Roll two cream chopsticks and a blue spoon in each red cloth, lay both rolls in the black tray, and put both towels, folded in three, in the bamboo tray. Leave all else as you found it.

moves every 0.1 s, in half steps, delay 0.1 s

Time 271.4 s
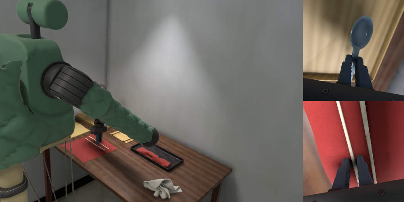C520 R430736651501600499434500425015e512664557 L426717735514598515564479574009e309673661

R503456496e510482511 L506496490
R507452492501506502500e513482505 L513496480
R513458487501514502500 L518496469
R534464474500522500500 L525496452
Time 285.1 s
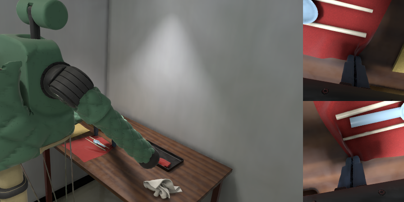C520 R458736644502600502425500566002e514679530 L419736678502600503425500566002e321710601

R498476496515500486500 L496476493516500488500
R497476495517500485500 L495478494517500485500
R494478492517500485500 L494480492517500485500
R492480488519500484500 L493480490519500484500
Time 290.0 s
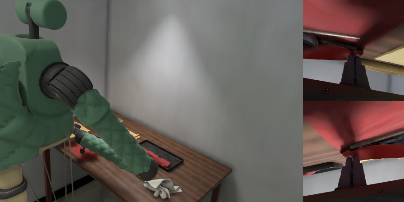C520 R444728627553559561425500566002e512686515 L404728662553558561424500565002e280699545

R496500493 L496500493
hold
hold
hold
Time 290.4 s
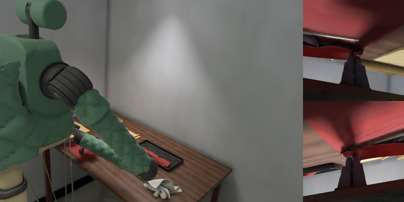C520 R443729626553559561425500566002e512686515 L403729661553558561424500565002e279698544

hold
R498498496500500500510 L498498496500500500510
R498498496500500500509 L498498496500500500509
R498498496 L498498496
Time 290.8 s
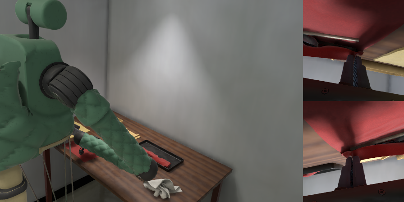C520 R443729626553559561425500566002e512686515 L403729661553559561424500565012e279698544

R500498496500500500511 L498498496500500500504
R499500494 L497500495
R497500495
hold
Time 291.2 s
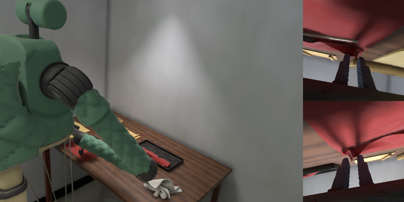C520 R443729625553559561425500566016e512686515 L402729660553559561424500565016e278698544

hold
hold
hold
hold
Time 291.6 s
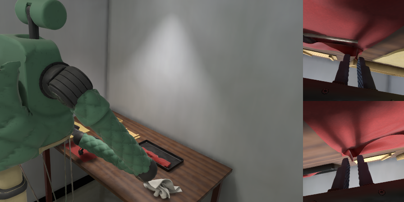C520 R443729625553559561425500566016e511686515 L402729660553559561424500565016e278698544

hold
R496490491 L493490490
R488482484 L487482482500500500503
R482476478497500504500e500500500 L482476478496500504500
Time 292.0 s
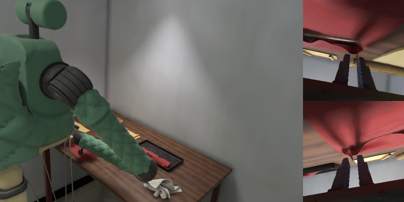C520 R442728624553559561425500566016e511686515 L401728659553559561424501565016e278698543

R480476474491500509503 L481476476491500509504
R481476476487500511500 L481474476489500510500
R482476478487500511500 L484476477487500511500
R487480482487500511500 L487480482487500511500
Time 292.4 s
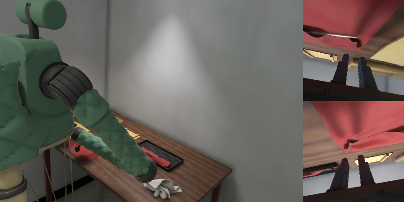C520 R438723620549566556425500566019e511687514 L397723654549566557424500565020e274695543

R489484483489500510503 L488484486489500510500
R492488488490500507500e500498504 L493488490491500509500
R495492494494500505500e501498506 L496490493494500505503
R498494496e500498504
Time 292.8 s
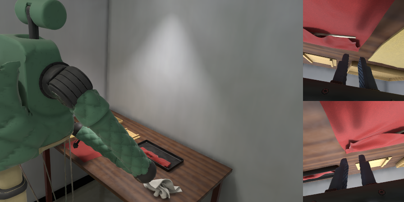C520 R435720617544574551424500566022e511687513 L395720652545573552424500565020e272695546

L498498496498500501500
hold
hold
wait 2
R499500498 L501498497
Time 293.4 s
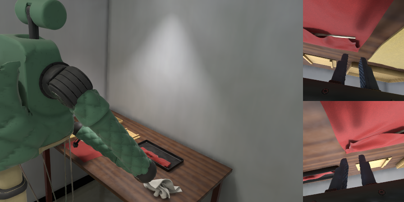C520 R435720617544574550425500566022e511687514 L395721652544574551424500565023e272695547

Re497494499 Le499494507
Re496486497 Le498484505
R501498497e497478495 Le502476499
Re497474495 L501500497e505472497
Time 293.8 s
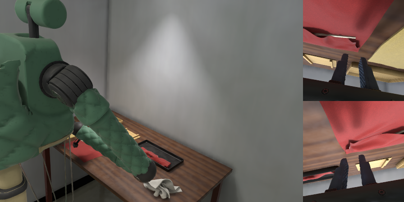C520 R435720617544574550425500566022e510686513 L395720652544574551424501565023e272693547

Re495470494 Le505468497
Re495468494 Le505464497
Re495466494 Le504464496
Re493468495 Le505464497
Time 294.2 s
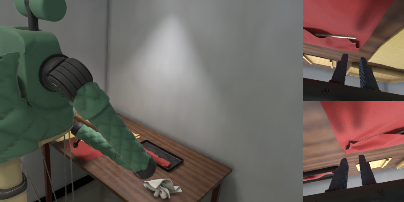C520 R435721617544574550425500566022e509680512 L395721652544574551424500565023e272686546

Re493470495 Le505466497
Re494472496 L499496498e506470499
R498496496e496476497 Le504476500
Re497482499 L499496498e505484502
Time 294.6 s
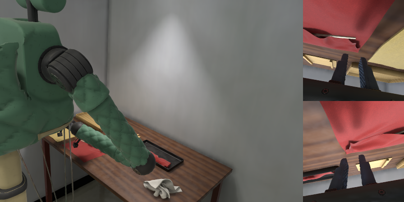C520 R435721617544574550425500566022e508673510 L395721652544574551424501565023e273678544

R501496497 Le504490503
hold
hold
R498496496498500501500 L498496496
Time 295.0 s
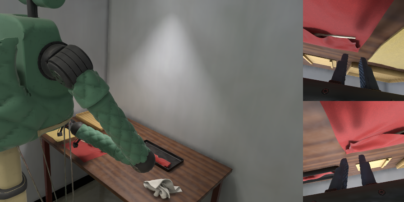C520 R435721617544574550425500566022e507670510 L395721652544574551424501565023e273675544

R493496490496500504500 L493496490496500504500
R487496482491500509503 L485496483489502510500
R479496475484502512500 L478496478485502514500
R474498470479502517500 L473496473481500516503
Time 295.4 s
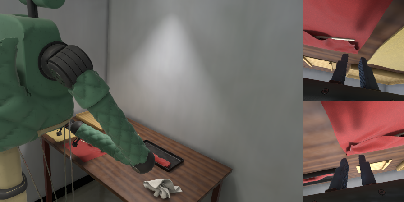C520 R434720615541578548425500566022e507671509 L393721650542578548425500566023e272675545

R474498470480500519500e496504497 L472496471478500520500
R475498468478500520500 L474496470478502520504
R477496471478500518500 L475496472478502520500
R477498471478500518500 L475498472478500520500
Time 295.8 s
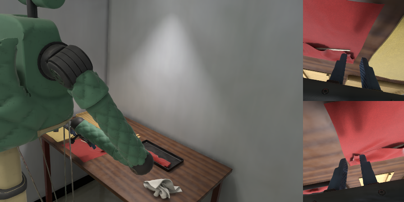C520 R428720609530589534425500566025e505672507 L387720645531589535425500566027e270674550

R478502473478500520500 L476502474478500520500
R478506473478500520500e494504496 L479506475478500520500
R480512474478500518500 L479512475476500519500
R481518476479500517500 L481516476478500518500
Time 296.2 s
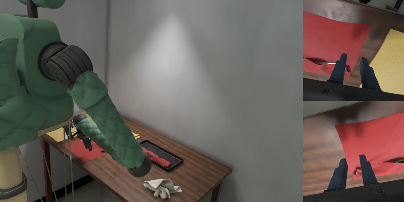C520 R423721604517597519425500566025e503674506 L382721640517596520425500566027e270675556

R485520478481500516500 L483520479480500519500
R486520480483500515500 L487520482481500516500
R490516485487500513500 L488516486486500512500
R492512488491500509500 L490510489491500509500
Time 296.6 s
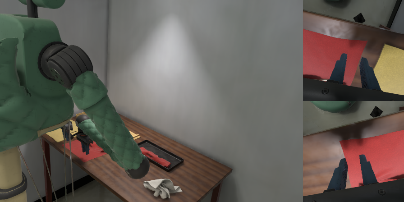C520 R419726599505600504425501566025e501676504 L378726635504600504425500566027e273677560

R496504493496500504500 L496504493
L500498496498500501500
R501498497
hold
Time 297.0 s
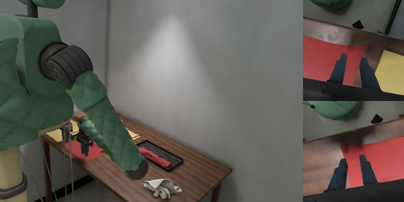C520 R418728598500600500425500566025e500676503 L377728634500600500425500566027e274678562

hold
hold
R499502494 L496502497
R497506490 L496506496
R496510488 L493510495
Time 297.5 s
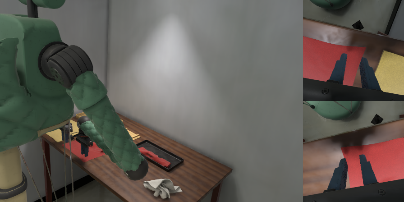C520 R418729597500600500425500566025e500676503 L376728634500600500425500566027e274678561

R496512487 L492514493
R496514487 L492514493
R497516490e500500500 L495514494
R499516494e501498502 L496514496
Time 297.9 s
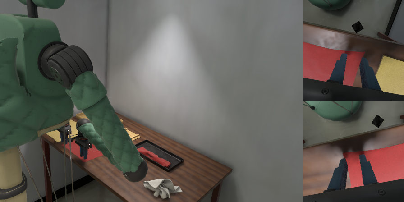C520 R417732595500600500425500566025e499677501 L375732633500600500425500566027e272677560

R498514496e498500501 L498514496
R498512496 L501512497
R499510498 L501510497
R501508497 L498508496
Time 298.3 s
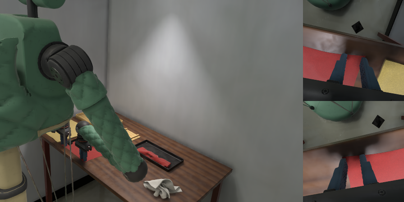C520 R417735595500600500425500566025e499677500 L374735633500600500425500566027e272677559

R501504497 L498506496
hold
L501500497
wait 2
R499500498500500500497 L503500496500500500496
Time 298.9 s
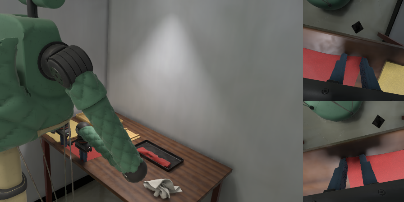C520 R417736595500600500425500566025e499677500 L374736633500600500425500566027e272676559

R498500501500500500494 L503500496500500500493
R498498501 L504500494
R497498499500500500496 L504500494500500500496
R497500499
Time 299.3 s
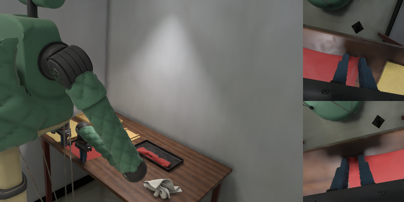C520 R416736595500600500425500566015e498678501 L375736632500600500425500566016e272677559

R498500501500500500496 L503500496500500500496
R498498501 L504500494
R497498499500500500497 L504500494500500500497
R497500499 L504500494
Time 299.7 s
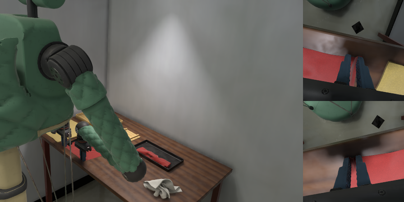C520 R416736596500600500425500566006e498678501 L375736632500600500425500566009e273677559

R497498499500500500497 L504500496500500500497
R498498501 L504500496
R498500501 L502500495500500500497
R497498499 L502500495
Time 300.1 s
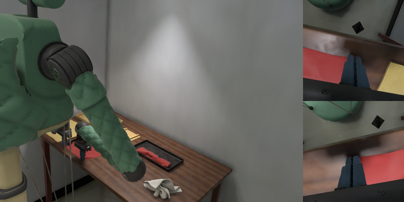C520 R415737596500600499425501566002e497678502 L376736631500600500425500566002e273677559

R497498499500500500497 L504500496
L503500496500500500504
hold
R499498498502500499504
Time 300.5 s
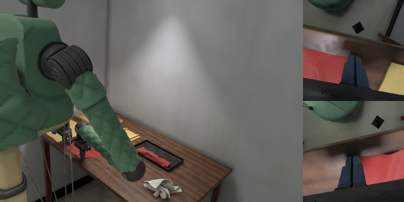C520 R415736597500600499425501566002e497678502 L376736631500600500425500566002e274677559

hold
hold
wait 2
R502492499 L502494499
R503486501 L502486499
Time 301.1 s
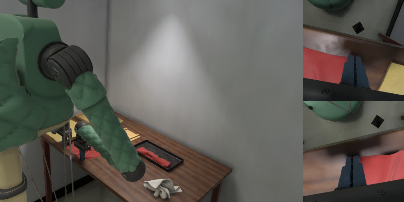C520 R415736597501600500425501566002e497678502 L376736631500600500425500566002e274677559

R504478500 L501478502
R504474500 L502474504
R505474502 L502474504
R504476500 L504476503
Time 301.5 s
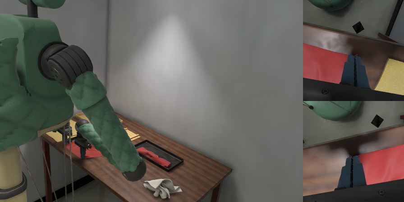C520 R416733597501600500425501566002e498678503 L377733632500600500425500566002e274677560

R504482498e509494509 L504480503
R504488498 L503486501
R502492499
L499496498
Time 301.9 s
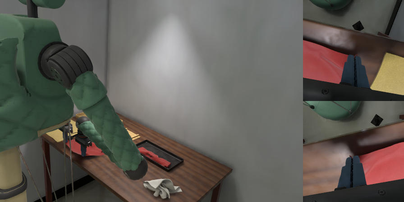C520 R417729598501600500425501566002e499677504 L377729633500600500425500566002e274678561

hold
hold
hold
hold
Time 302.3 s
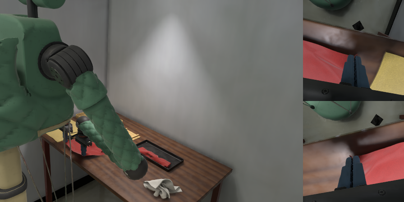C520 R417728598501600500425501566002e499677504 L377729633500600500425500566002e274678561

hold
hold
hold
hold
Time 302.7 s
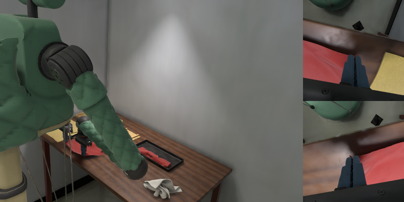C520 R417728598501600500425501566002e499677504 L377729633500600500425500566002e274678561

hold
hold
hold
hold
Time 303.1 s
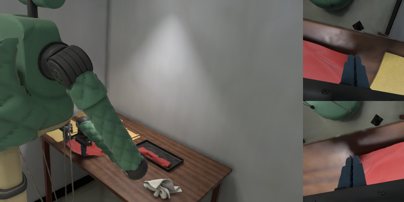C520 R417728598501600500425501566002e499677504 L377729633500600500425500566002e274678561

R505488502497500504500 L504486503498500501500
R512476507496500504500 L509476509497500504500
R519466515494500505500 L515466517495500507500
R524462522492500506500 L519460524491500509500
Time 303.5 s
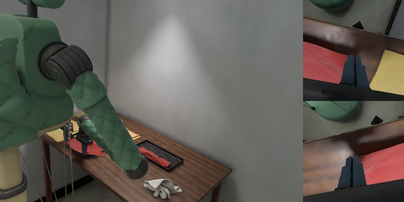C520 R418726599499600498425500566002e500676505 L378726634499600498425500566002e275679563

R525462523490500507500 L520460526490500507500
R525462523489500510500 L521462525490500507500
R524462526489500510500 L524464526489500510500e543516573
R525464528487500511500 L528464529487500511500e531502603
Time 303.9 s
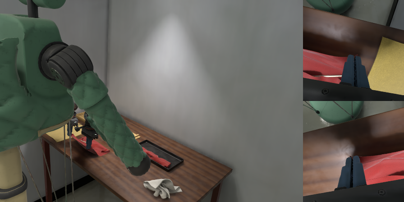C520 R423718604493599491425500566002e502674509 L382718640493599491425501566002e284683574

R525470528487500511500 L528470529487500511500e499476643
R525476528489500510500 L527474527489500510500e483456664
R528480529489500510500e521476539 L526478530487500511500e490446665
R530480530487500511500e537462548 L528480531485500510500e509446654
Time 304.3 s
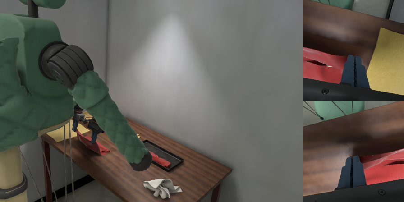C520 R429712611485597482425500566002e504672515 L389712646484597483425499567002e285678602

R534484532486500512500e539456552 L532482533483498511500e523448638
R532488533485500514500e535456552 L532486533484498512500e533450622
R532490533485500514500e522464549 L533488535484500512500e542452611
R532494533485500514500e505478542 L533494535484500512500e547456600
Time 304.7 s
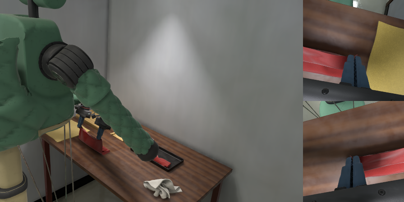C520 R436709619476593472425501566002e512663525 L395709654475593472425500566002e289667632

R530500534485502514500e501480542 L532502533484498512500e551460586
R530508534485500514500e509468549 L530506534484500512500e559464578
R531514531485500514500e504472549 L529512532484500512500e561468570
R528516531484500512500e489486546 L528516531484500512500e563472560
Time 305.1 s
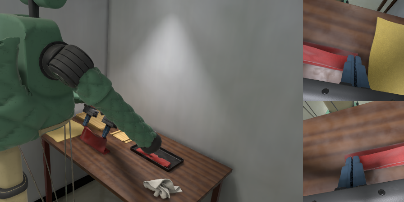C520 R443710627466586461425500566002e514657534 L402710662466585461425500567002e299658651

R526518530486500512500e485486547 L528518529486500512500e566476552
R527522527487500511500e493474553 L527520527487500511500e567478545
R525526523487500511500e489478550 L523524524487498511500e565484537
R519526520489500510500e477492545 L520526522489498510500e562488527
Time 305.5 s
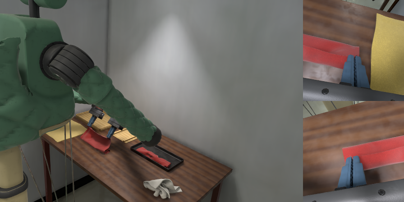C520 R449715634458577451425501566002e514653542 L408715669457577452425501567002e311652662

R514524515491500509500 L517522516493500508500e555492522
R512516510494500505500 L512516510494500505500e546496515
R506510504 L504508504e531500509
R502502499500500500500
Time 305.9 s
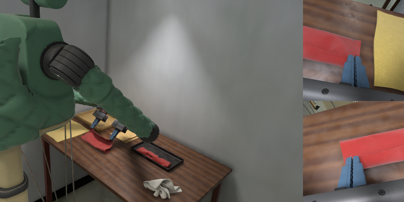C520 R453721638453570446425501566002e510652548 L412721674453570446425501566002e320649667

L501496497
hold
hold
hold
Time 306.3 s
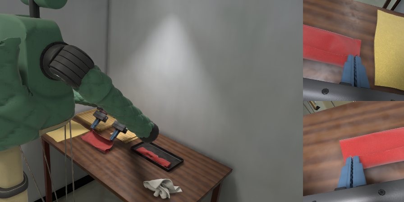C520 R453721638453570446425501566002e510652548 L412721674453570446425501566002e321649667

hold
L501498497
L502498495
hold
hold
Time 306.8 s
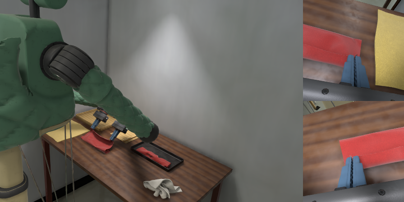C520 R453721638453570446425501566002e510652548 L412721674453570446425501566002e321650667

L499496498
hold
R502500499498500501500 L502498499498500501500
R505504502497500504500 L504502503497500504500e531496509
R507508505494500505500 L507508505496502504500e540490514
R511512508492500506500e481486538 L511512508494500505500e548490516
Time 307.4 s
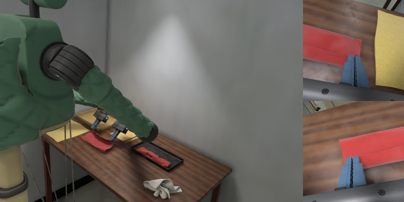C520 R453722639452568445425500566002e509653549 L413722674452568445425500566002e322649668

R512514510494500505500e485482543 L512516510492500506500e552494515
R512516510494500505500e483484542 L510514511492500506500e553494512
R510516506494500505500e475490539 L508514507494500505500e549496509
R510512506496500504500 L507514505496500504500e547496506
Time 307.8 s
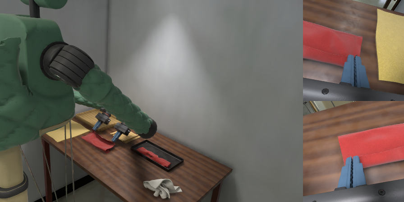C520 R456726641449563441425501566002e507650555 L415726677449562441425501566002e330647671

R506510504497500504500 L506510504497500504500e543496506
R503508501 L504508503499500503500e539496507
R502504499498500501500 L501504502e532498506
R502500499
